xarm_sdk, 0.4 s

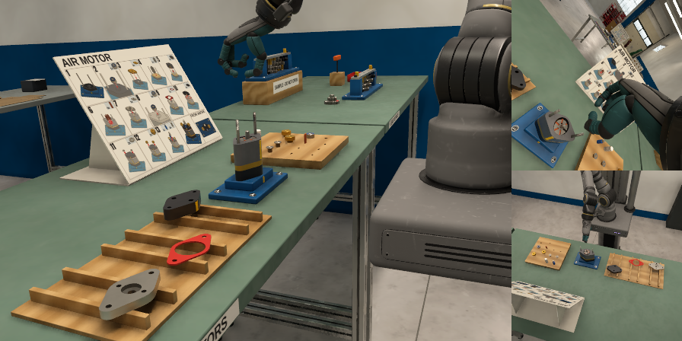R 454 -23 209, 10 -5 -99, 99 5 9, 5, tips 15 26 90, 15 52 92, 5 37 62. Base. Camera 50 783 306, 41 -86 -29, -91 -42 -5
arm.set_servo_cartesian([454.2, -23.4, 208.7, 174.5, 3.4, 92.8])
arm.set_gripper_position(57)
arm.move_thumb(14.8, 26.3, 90.3)
arm.move_index(15.2, 52.0, 92.0)
arm.move_middle(5.3, 36.7, 61.9)
base.move(0.0, 0.0, 0.0)

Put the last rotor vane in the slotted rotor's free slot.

arm.set_servo_cartesian([464.6, -63.3, 184.9, 180.9, -1.5, 91.4])
arm.set_gripper_position(63)
arm.move_thumb(14.9, 26.2, 90.3)
arm.move_index(15.1, 52.0, 91.9)
arm.move_middle(5.3, 36.8, 62.1)
